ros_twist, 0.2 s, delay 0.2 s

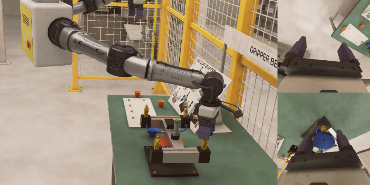R 355 -833 196, 1 0 -100, -77 -64 0, 69. L 596 245 428, 0 0 -100, 0 -100 0, 94. Camera -401 -1733 740, 44 83 -34, 89 -45 6

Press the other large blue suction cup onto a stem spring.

right_twist: {linear: {x: 0.002, y: 0.028, z: 0.155}, angular: {x: 0.00, y: 0.00, z: -0.09}}
right_gripper: {position: 0.072}
left_twist: {linear: {x: 0.000, y: 0.000, z: 0.000}, angular: {x: 0.00, y: 0.00, z: 0.00}}
left_gripper: {position: 0.094}
